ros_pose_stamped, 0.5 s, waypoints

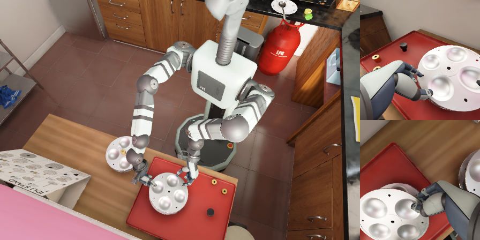R 612 46 68, -12 80 -59, 32 -54 -78, 0, tips 12 29 104, 19 41 105, 5 40 103, -8 34 55. L 509 131 58, 62 -35 -70, -20 -94 30, 25, tips 13 -13 105, 12 -65 105, 5 -37 62, -8 -34 55. Base. Camera 707 274 1049, -39 -30 -87, -62 78 0
right_pose: {position: {x: 0.6118, y: 0.0461, z: 0.0681}, orientation: {x: -0.876, y: -0.171, z: -0.021, w: 0.450}}
right_gripper: {position: 0.0000}
right_thumb: {thumb_x: 0.0125, thumb_y: 0.0286, thumb_z: 0.1038}
right_index: {index_x: 0.0195, index_y: 0.0408, index_z: 0.1048}
right_middle: {middle_x: 0.0048, middle_y: 0.0404, middle_z: 0.1034}
right_ring: {ring_x: -0.0078, ring_y: 0.0338, ring_z: 0.0548}
left_pose: {position: {x: 0.5088, y: 0.1314, z: 0.0582}, orientation: {x: 0.922, y: -0.041, z: 0.342, w: 0.175}}
left_gripper: {position: 0.0248}
left_thumb: {thumb_x: 0.0127, thumb_y: -0.0134, thumb_z: 0.1047}
left_index: {index_x: 0.0124, index_y: -0.0650, index_z: 0.1047}
left_middle: {middle_x: 0.0050, middle_y: -0.0366, middle_z: 0.0620}
left_ring: {ring_x: -0.0083, ring_y: -0.0340, ring_z: 0.0553}
base: {forward: 0.0000, left: 0.0000, turn_left: 0.000}

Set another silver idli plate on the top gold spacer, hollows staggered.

right_pose: {position: {x: 0.6119, y: 0.0457, z: 0.0678}, orientation: {x: -0.875, y: -0.165, z: -0.012, w: 0.455}}
right_thumb: {thumb_x: 0.0158, thumb_y: 0.0541, thumb_z: 0.0921}
right_index: {index_x: 0.0155, index_y: 0.0267, index_z: 0.0976}
right_middle: {middle_x: 0.0038, middle_y: 0.0302, middle_z: 0.0977}
right_ring: {ring_x: -0.0083, ring_y: 0.0339, ring_z: 0.0503}
left_pose: {position: {x: 0.4924, y: 0.1440, z: 0.0782}, orientation: {x: 0.924, y: -0.040, z: 0.337, w: 0.175}}
left_gripper: {position: 0.0265}
left_thumb: {thumb_x: 0.0131, thumb_y: -0.0132, thumb_z: 0.1047}
left_index: {index_x: 0.0110, index_y: -0.0689, index_z: 0.1046}
left_middle: {middle_x: 0.0047, middle_y: -0.0366, middle_z: 0.0624}
left_ring: {ring_x: -0.0083, ring_y: -0.0340, ring_z: 0.0554}
base: {forward: 0.0000, left: -0.0002, turn_left: 0.000}
